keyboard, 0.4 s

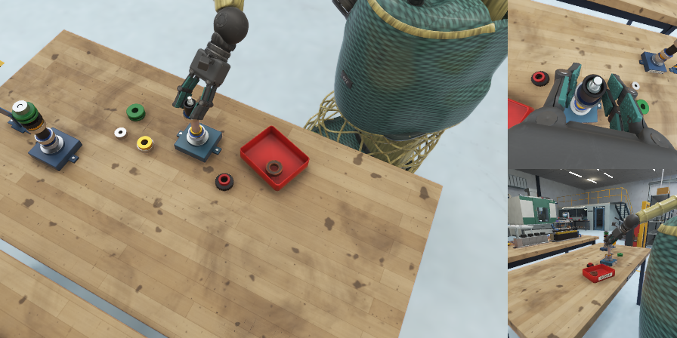R -159 789 625, -48 64 -60, -78 -1 62, 48. Camera 966, 1 87 49, 100 -1 0

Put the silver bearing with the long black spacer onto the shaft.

> f44 w1 k3 j2 x10
